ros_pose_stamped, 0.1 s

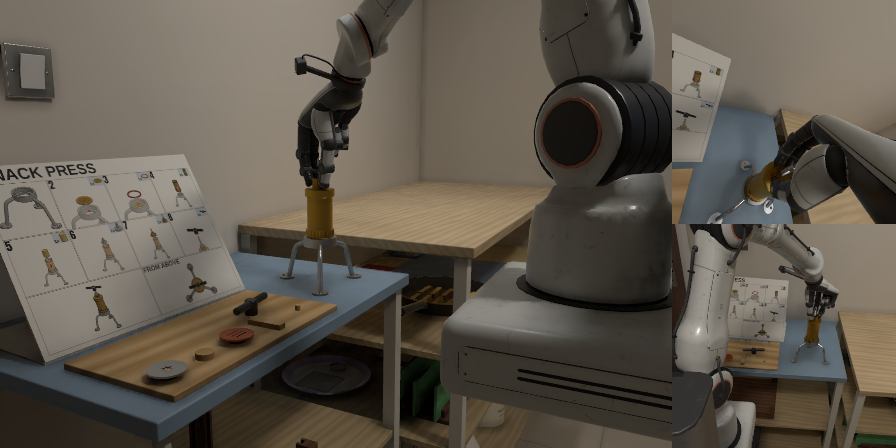R 599 -305 220, 0 0 -100, 82 -57 0, 21, tips 21 45 177, 34 86 178, 9 88 179, -15 61 80, -31 60 72. Base. Camera 14 710 324, 47 -87 -17, -88 -47 0
pose: {position: {x: 0.5995, y: -0.3046, z: 0.2196}, orientation: {x: -0.885, y: -0.465, z: -0.002, w: 0.001}}
gripper: {position: 0.0211}
thumb: {thumb_x: 0.0212, thumb_y: 0.0450, thumb_z: 0.1770}
index: {index_x: 0.0335, index_y: 0.0865, index_z: 0.1781}
middle: {middle_x: 0.0089, middle_y: 0.0885, middle_z: 0.1787}
ring: {ring_x: -0.0147, ring_y: 0.0609, ring_z: 0.0796}
little: {little_x: -0.0313, little_y: 0.0595, little_z: 0.0723}
base: {forward: 0.0000, left: 0.0000, turn_left: 0.000}

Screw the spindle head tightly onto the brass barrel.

pose: {position: {x: 0.6000, y: -0.3041, z: 0.2216}, orientation: {x: -0.917, y: -0.398, z: -0.001, w: 0.001}}
gripper: {position: 0.0065}
thumb: {thumb_x: 0.0227, thumb_y: 0.0570, thumb_z: 0.1739}
index: {index_x: 0.0328, index_y: 0.0804, index_z: 0.1761}
middle: {middle_x: 0.0083, middle_y: 0.0812, middle_z: 0.1763}
ring: {ring_x: -0.0150, ring_y: 0.0615, ring_z: 0.0792}
little: {little_x: -0.0307, little_y: 0.0595, little_z: 0.0723}
base: {forward: 0.0001, left: -0.0001, turn_left: 0.001}
